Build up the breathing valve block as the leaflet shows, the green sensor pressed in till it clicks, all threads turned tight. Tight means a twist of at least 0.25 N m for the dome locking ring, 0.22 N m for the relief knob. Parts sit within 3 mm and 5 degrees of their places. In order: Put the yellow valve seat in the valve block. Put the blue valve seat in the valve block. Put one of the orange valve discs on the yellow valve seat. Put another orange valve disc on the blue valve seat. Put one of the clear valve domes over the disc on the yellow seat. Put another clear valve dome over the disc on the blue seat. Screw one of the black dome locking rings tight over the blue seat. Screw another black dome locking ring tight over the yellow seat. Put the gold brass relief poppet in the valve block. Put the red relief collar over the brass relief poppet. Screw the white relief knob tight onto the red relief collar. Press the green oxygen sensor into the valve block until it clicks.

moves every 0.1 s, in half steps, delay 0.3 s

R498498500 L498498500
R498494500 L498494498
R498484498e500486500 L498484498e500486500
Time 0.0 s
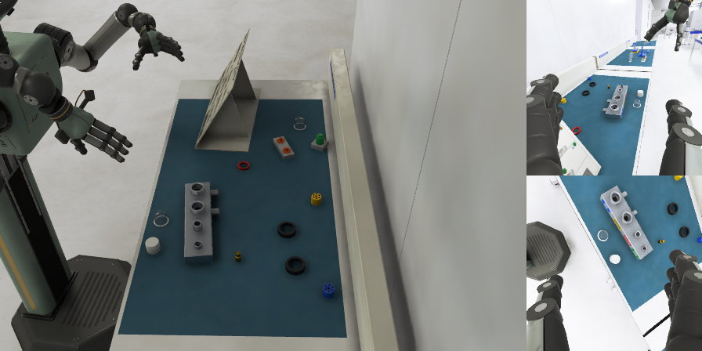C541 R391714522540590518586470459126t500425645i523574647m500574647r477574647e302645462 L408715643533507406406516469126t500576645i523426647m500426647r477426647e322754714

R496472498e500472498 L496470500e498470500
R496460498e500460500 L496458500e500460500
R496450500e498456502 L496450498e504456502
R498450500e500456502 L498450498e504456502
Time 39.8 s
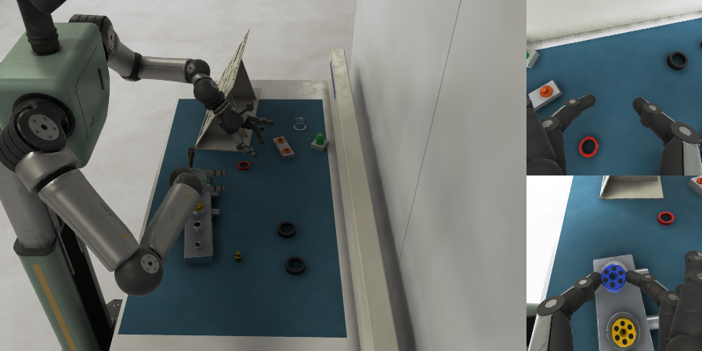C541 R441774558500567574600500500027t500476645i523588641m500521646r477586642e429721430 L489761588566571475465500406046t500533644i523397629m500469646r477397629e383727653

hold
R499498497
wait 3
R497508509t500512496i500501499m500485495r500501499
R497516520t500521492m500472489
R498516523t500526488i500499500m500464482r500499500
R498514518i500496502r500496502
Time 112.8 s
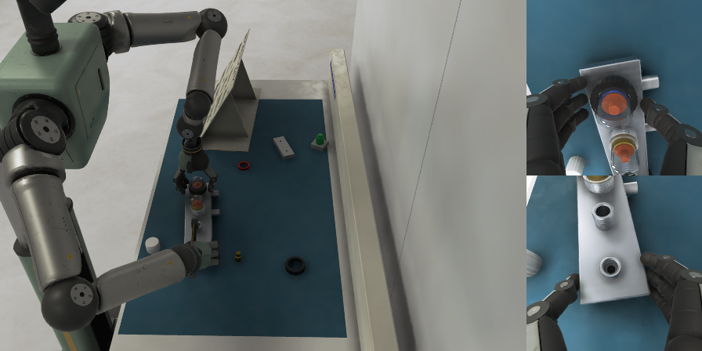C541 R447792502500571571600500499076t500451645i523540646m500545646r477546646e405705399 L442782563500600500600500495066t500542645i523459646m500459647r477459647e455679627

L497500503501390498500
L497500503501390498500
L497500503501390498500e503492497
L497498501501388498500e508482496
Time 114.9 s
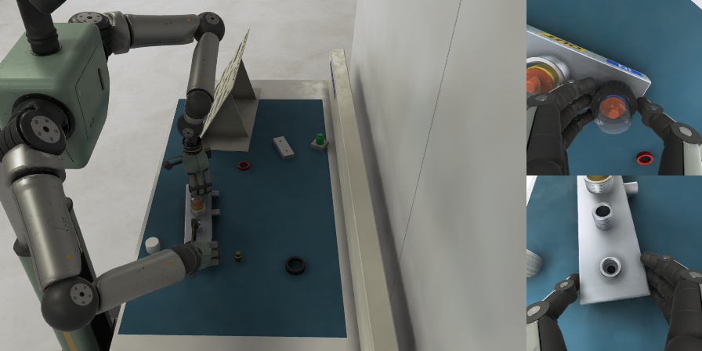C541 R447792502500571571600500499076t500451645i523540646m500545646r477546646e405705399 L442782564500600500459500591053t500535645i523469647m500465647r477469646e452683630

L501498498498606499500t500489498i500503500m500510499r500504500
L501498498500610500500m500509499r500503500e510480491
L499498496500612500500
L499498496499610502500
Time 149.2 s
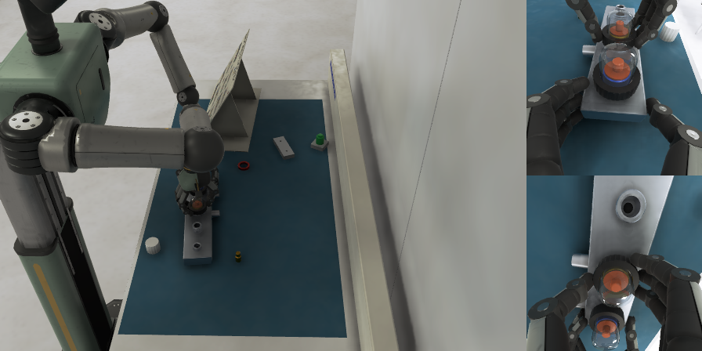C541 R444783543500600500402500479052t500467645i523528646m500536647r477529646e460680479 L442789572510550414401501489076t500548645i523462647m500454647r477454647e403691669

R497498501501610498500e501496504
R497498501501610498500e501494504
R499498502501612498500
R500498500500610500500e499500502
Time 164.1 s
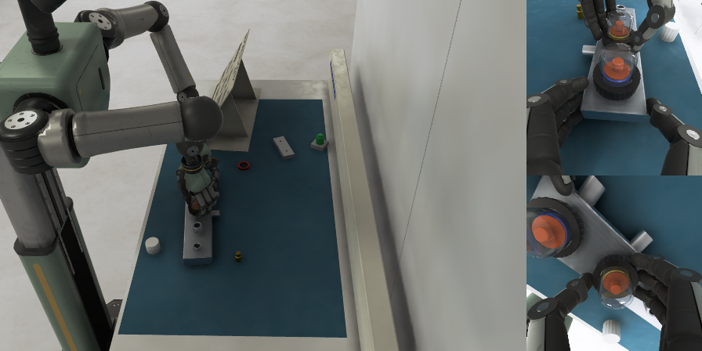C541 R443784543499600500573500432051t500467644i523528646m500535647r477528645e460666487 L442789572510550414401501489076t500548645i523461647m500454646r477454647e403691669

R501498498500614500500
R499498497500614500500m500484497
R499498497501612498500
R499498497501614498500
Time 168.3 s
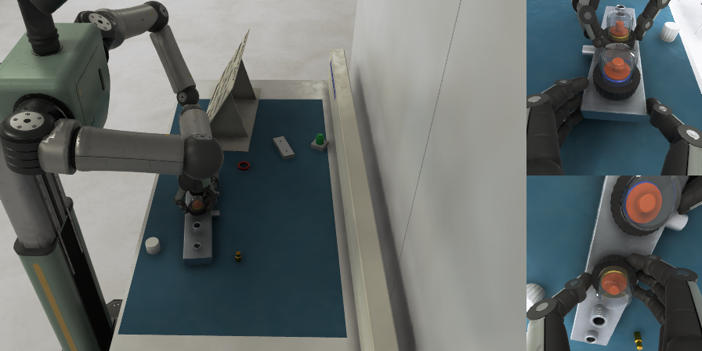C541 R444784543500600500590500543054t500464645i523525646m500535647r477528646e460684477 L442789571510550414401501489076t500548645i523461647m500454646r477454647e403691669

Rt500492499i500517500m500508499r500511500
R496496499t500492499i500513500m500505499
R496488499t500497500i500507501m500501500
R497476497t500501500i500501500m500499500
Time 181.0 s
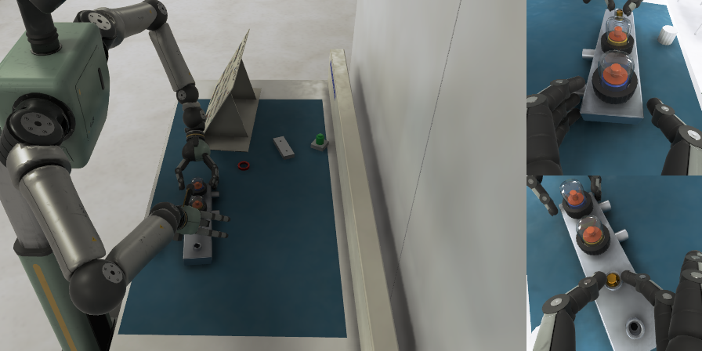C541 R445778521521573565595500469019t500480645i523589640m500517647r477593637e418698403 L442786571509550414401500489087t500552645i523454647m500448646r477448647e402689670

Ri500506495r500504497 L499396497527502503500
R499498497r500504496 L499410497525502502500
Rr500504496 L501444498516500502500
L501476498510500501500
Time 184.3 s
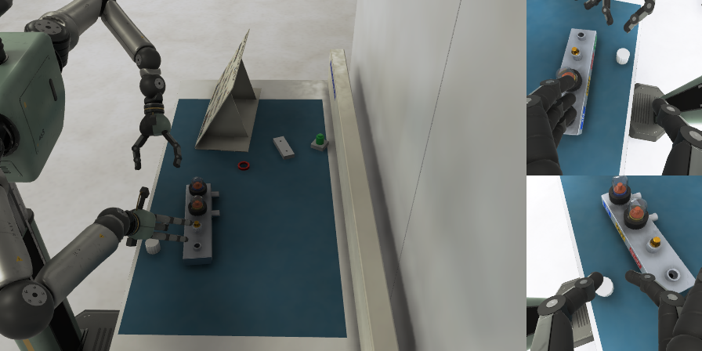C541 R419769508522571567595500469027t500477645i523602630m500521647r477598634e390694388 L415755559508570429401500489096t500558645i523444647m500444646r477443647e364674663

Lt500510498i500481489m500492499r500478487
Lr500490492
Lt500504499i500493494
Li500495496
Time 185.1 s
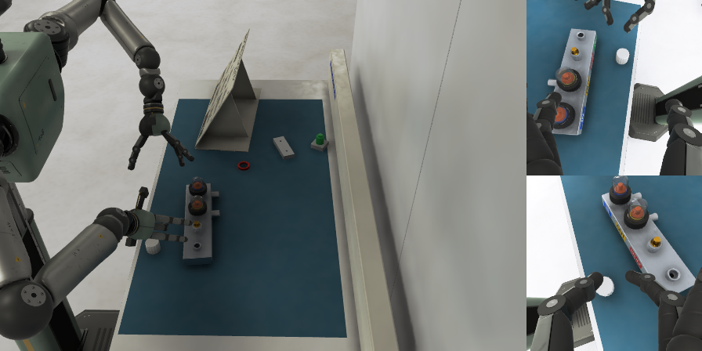C541 R418768508522571567595500469027t500477645i523602630m500521647r477598634e390694388 L415755559508571429401500489126t500576645i523400631m500426646r477399631e364674663

R526462433497520501500 L562520546523508495500t500491500m500510500
R535466419497524501500 L574526554527510495500t500492500m500510500
R539476410497524501500 L578532555529512496500t500494500m500511500
R540486406500524500500 L577538557531512496500t500494500m500511500
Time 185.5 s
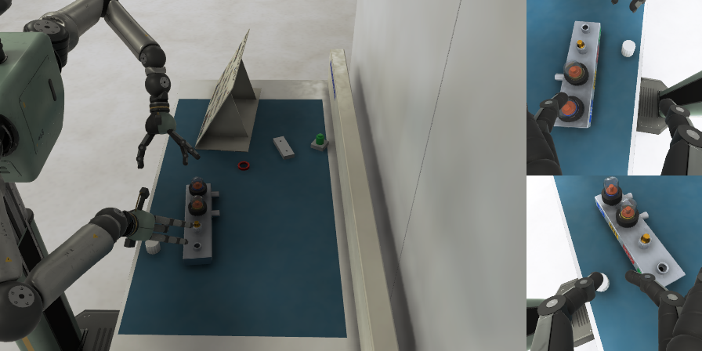C541 R422763501527572564592500462027t500477645i523602630m500521647r477598634e383688382 L423757565507577436400503493109t500564645i523397629m500438647r477399630e371675661

R541496404501526498500 L577538557532512494500t500494499m500511499
R542504405501526498500 L577540557531512496500t500493499m500511494e576502466
R541510409501524498500 L577542557531514496500t500492500m500511490
R537518413503524499500 L579542558530514498500t500492500m500511487
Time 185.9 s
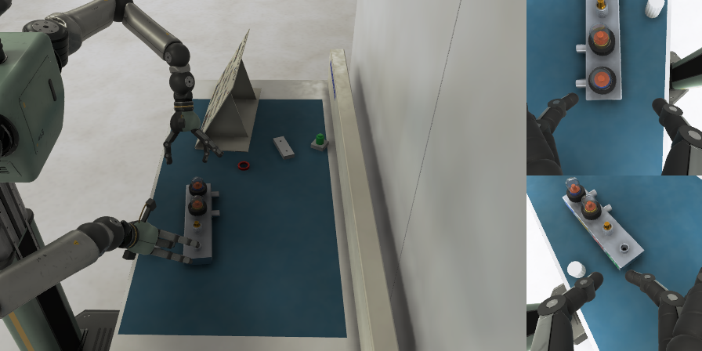C541 R430759484536573559585500447027t500477645i523602630m500521647r477598634e372681376 L438764576505587451400506501091t500557646i523397629m500449647r477399630e381677658

R531520426503522499500 L577542557530514498500t500491496m500504493
R520516450501514498500 L574542554529514497500t500491493m500503495
R510510472501508498500 L574544554528514499500t500491490m500501497
R504504489 L567546551528512499500t500493491
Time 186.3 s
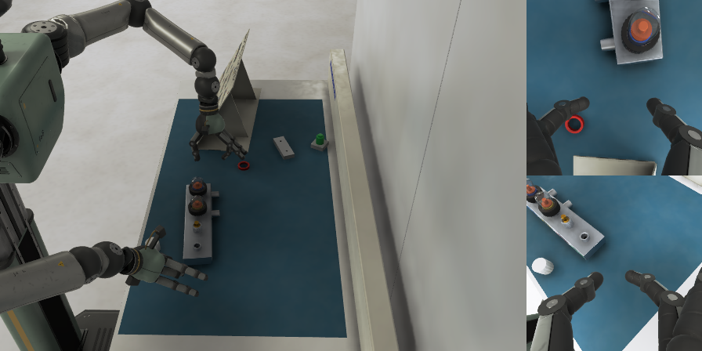C541 R439761463547572551574500432027t500477645i523602630m500521647r477598634e360677373 L455774589502596471401506513067t500550645i523397629m500465637r477399630e397678649

R501500498 L557540544525510501500
L538530531517508500500t500498495
L521516518511506500500t500498496
L507506509t500499502i500501501m500504499r500499499
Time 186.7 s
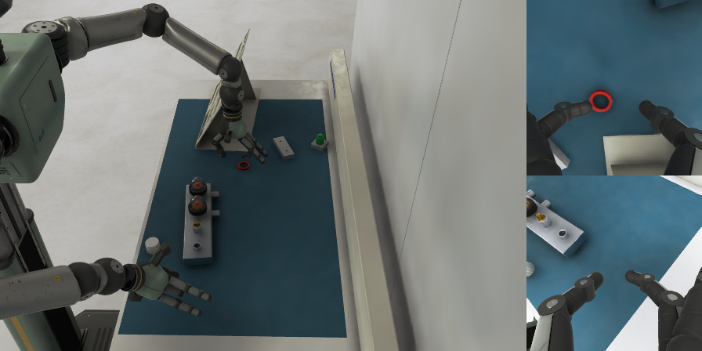C541 R442764456551571548568500427027t500477645i523602630m500521647r477598634e358676373 L472784601501600491403503524052t500538636i523397629m500468631r477399630e412680637

Lt500502503i500500501m500500501
Lt500500499m500499501r500498498
Lt500499497m500498500
L497500501
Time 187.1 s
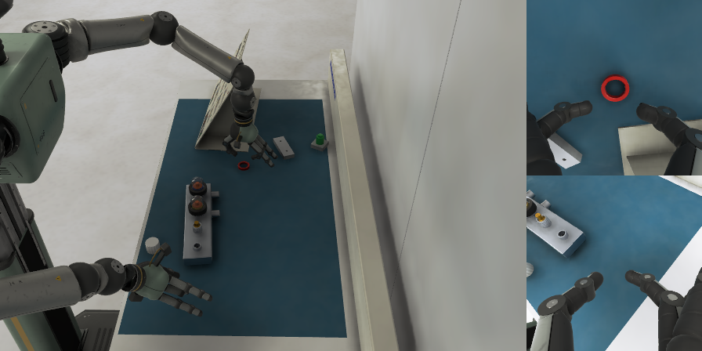C541 R443764456551571548568500427027t500477645i523602630m500521647r477598634e358676373 L478788606499600500404499528049t500535631i523397629m500468631r477399630e418682630

Li500499499
L497500503
hold
hold
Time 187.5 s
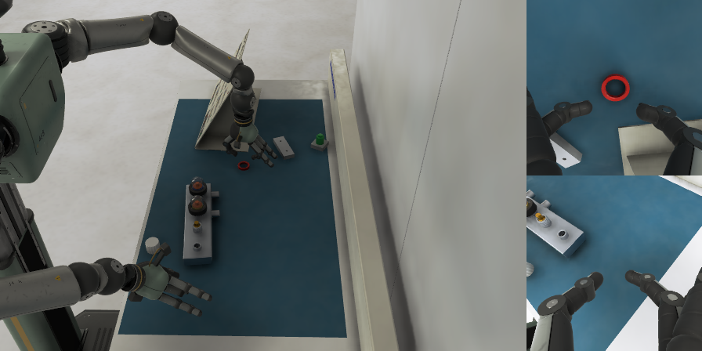C541 R443764456551571548568500427027t500477645i523602630m500521647r477598634e358676373 L478788606500600500404500528049t500534630i523399630m500468631r477399631e417682630

hold
L497510497
L494520492i500498498
L493530489
L494534492e509514482
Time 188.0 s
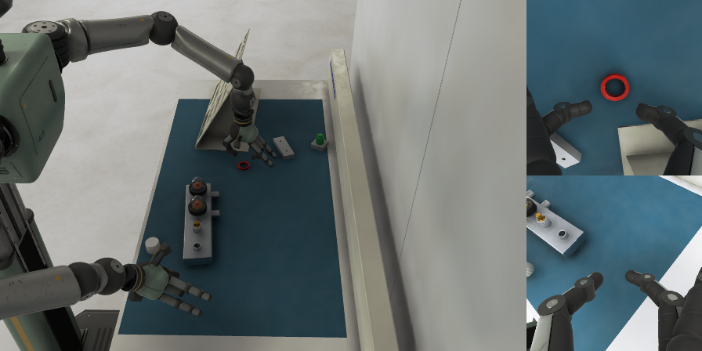C541 R443764456551571548568500427027t500477645i523602630m500521647r477598634e358676373 L478788606500600500404500528049t500534630i523399630m500467631r477399631e417682630

L495532496
L498524499
L498512499
Li500498499r500498499
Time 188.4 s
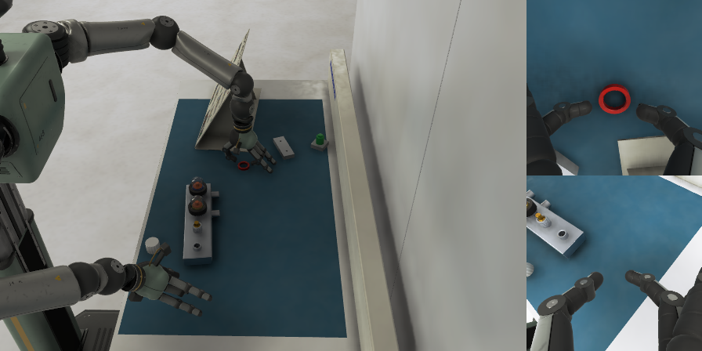C541 R443764456551571548568500427027t500477645i523602630m500521647r477598634e358676373 L477795605500600500404500528049t500534630i523399631m500467631r477399631e418685628

L496502501500500500500m500499501
hold
Lt500499500m500502501
Lt500495500m500505501
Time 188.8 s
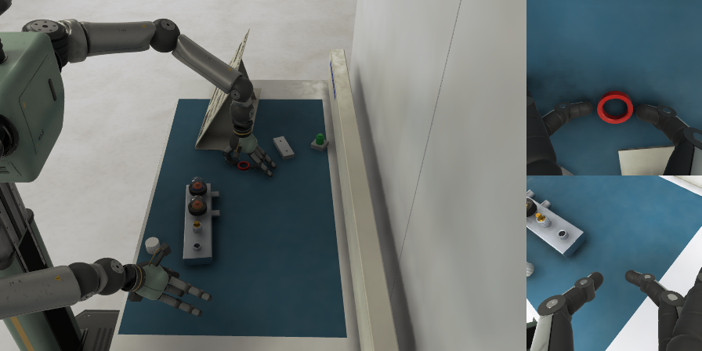C541 R442764456551571548568500427027t500477645i523602630m500521647r477598634e358676373 L477798604500600500404500528048t500534629i523399630m500468630r477398630e419687627

hold
Lm500505500
Lt500496499m500505500
Lm500502500
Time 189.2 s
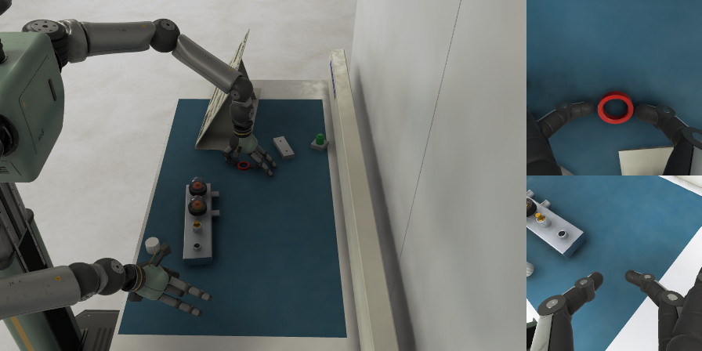C541 R443764456551571548568500427027t500477645i523602630m500521647r477598634e358676373 L478798604500600500404500528044t500532629i523398629m500471630r477398629e419687627

Li500501501m500503499r500501501
Lt500497499i500505504m500504499r500505504
Li500506505r500506505
L497490501t500497499i500506505m500505499r500506505
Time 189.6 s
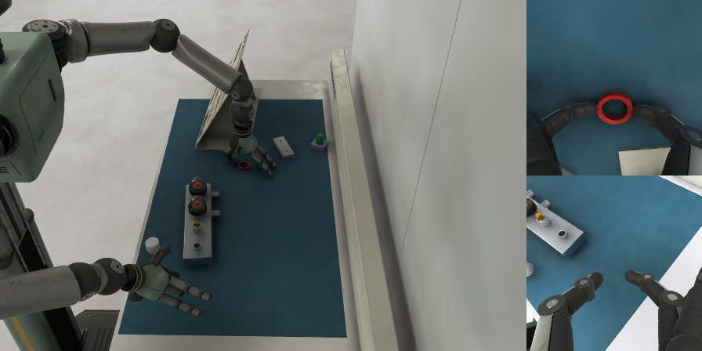C541 R443764456551571548568500427027t500477645i523602630m500521647r477598634e358676373 L477798604500600500404500528037t500529629i523398629m500474630r477398630e419687627

L497476501t500496499i500506505r500506505
L498452499i500506505r500506505
L500432494i500507505r500507505
L502416484i500507504r500507504
L503410469i500507504r500507504
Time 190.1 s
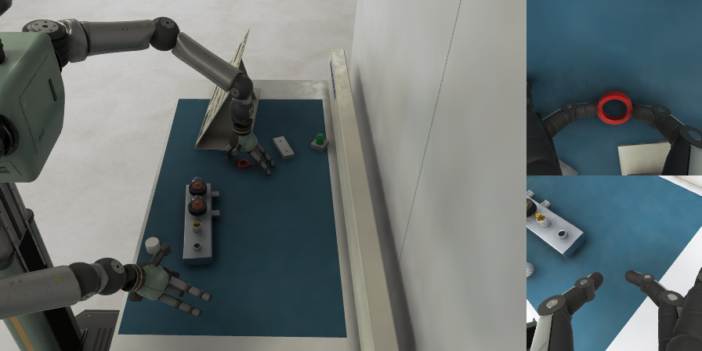C541 R443764456551571548568500427027t500477645i523602630m500521647r477598634e358676373 L477795604500600500404500528036t500528629i523404635m500474630r477404635e418686628

L508420448i500507504m500505498r500507504e519456481
L514436426e533456461
L515460410i500504503r500504503e541470445
L513482403e543476433
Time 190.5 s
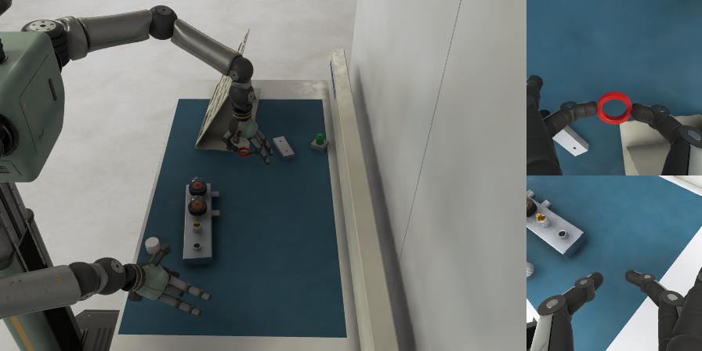C541 R442764456551571548568500427027t500477645i523602630m500521647r477598634e358676373 L478777599500600500404500528036t500528629i523412640m500474630r477413640e418678631

L507492398e542486430
L496496399e531498437
L479500405i500499499r500499499e528504446
L465500407e522494450
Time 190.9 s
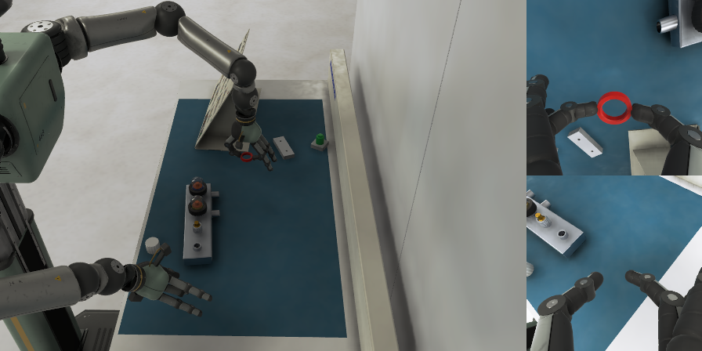C541 R443764456551571548568500427027t500477645i523602630m500521647r477598634e358676373 L481770579500600500404500528036t500528629i523417643m500474630r477417643e425670621

L451500412e517492459
L439500421i500501500r500501500e513498469
L431502426
L428506428
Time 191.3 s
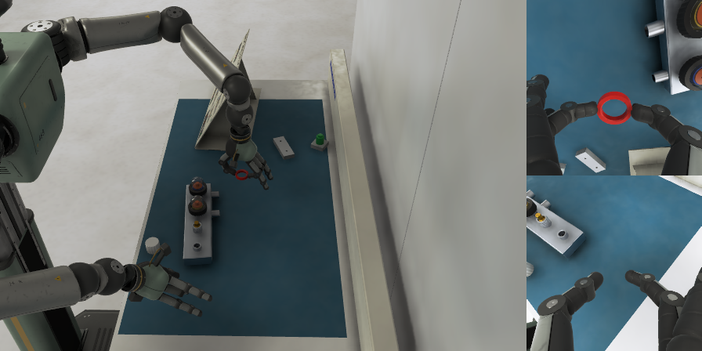C541 R443764455551571548568500427027t500477645i523602630m500521647r477598634e358676373 L476770558500600500404500528036t500528629i523416643m500474630r477417643e431669609

L427514431
L429520432
L436522437
L441524445e509518457
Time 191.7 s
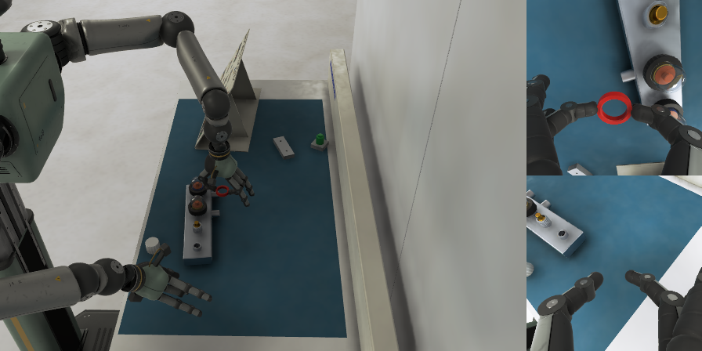C541 R443764455551571548568500427027t500477645i523602630m500521647r477598634e358676373 L462771541500600500404500528036t500528629i523418643m500474630r477418643e433670603

L458518462
L474510478
L488504492
L496500501
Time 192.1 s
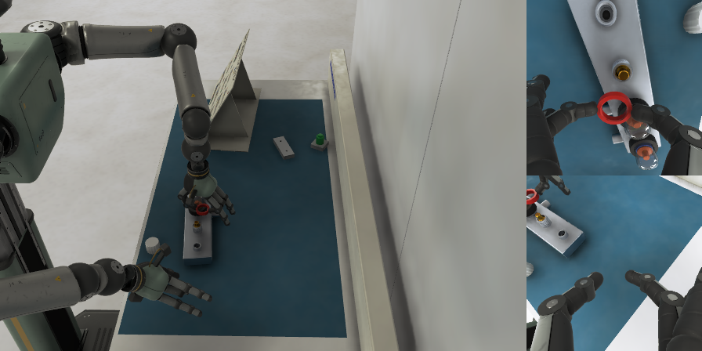C541 R443764455551571548568500427027t500477645i523602630m500521647r477598634e358676373 L448777527500600500404500528036t500528629i523418643m500474630r477418643e435675593

hold
hold
L497498501501500498500
hold
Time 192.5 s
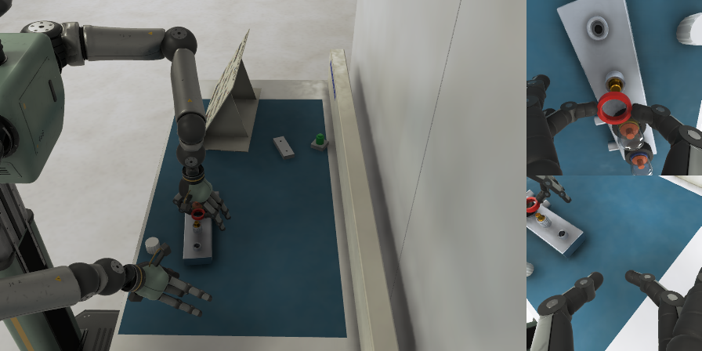C541 R443764455551571548568500427027t500477645i523602630m500521647r477598634e358676373 L447777526499600500404499528036t500528629i523418643m500474630r477418643e435676592

L497504497
L495510490
L493514485
L493512485
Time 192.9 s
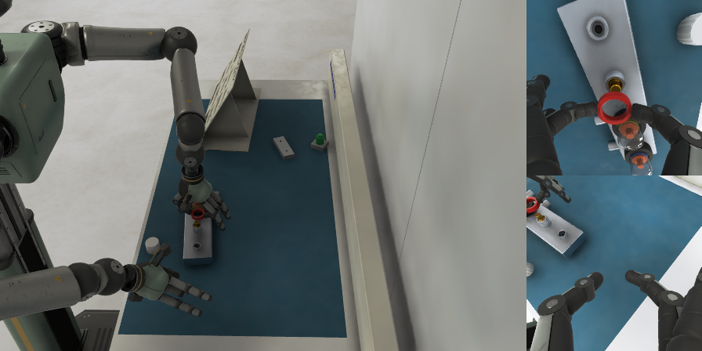C541 R443764455551571548568500427027t500477645i523602630m500521647r477598634e358676373 L447777526500600500404500528036t500528629i523418643m500474630r477418643e435676592

L493512489
L497514497
L497516501
L497516503
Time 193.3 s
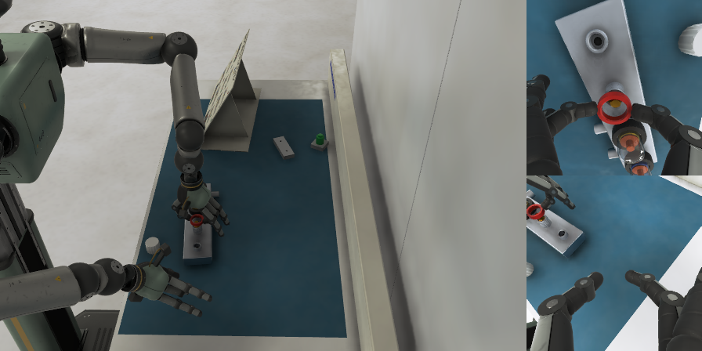C541 R443764455551571548568500427027t500477645i523602630m500521647r477598634e358676373 L446780522500600500404500528036t500528629i523418643m500474630r477418643e436678588

L497512503
L499508502
R497498501 L499506502
hold
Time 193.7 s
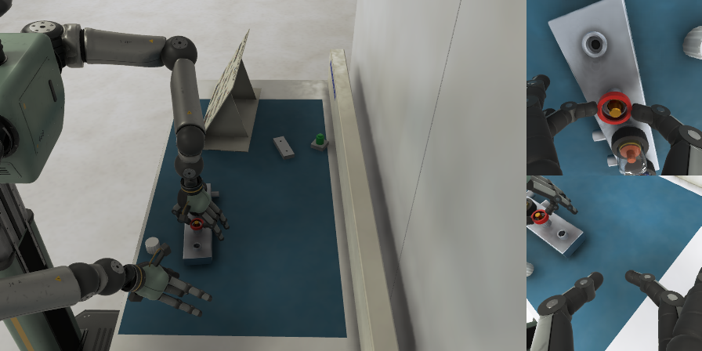C541 R443764455551571548568500427027t500477645i523602630m500521647r477598634e358676373 L446784522500600500404500528036t500528629i523418643m500474630r477418643e436681587

hold
hold
hold
hold
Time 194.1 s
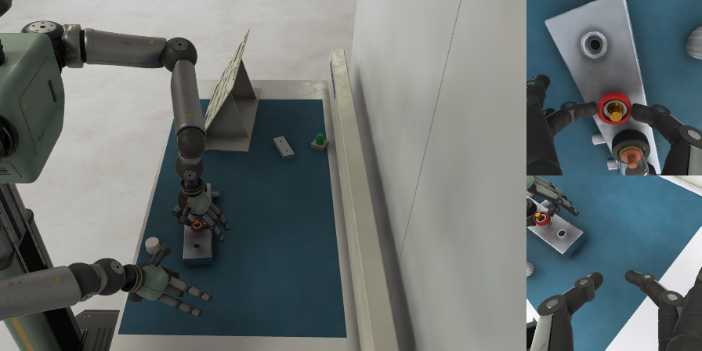C541 R443764455551571548568500427027t500477645i523602630m500521647r477598634e358676373 L446785522500600500404500528036t500528629i523418643m500475630r477418643e435682587

L497496503
hold
hold
L499498502
hold
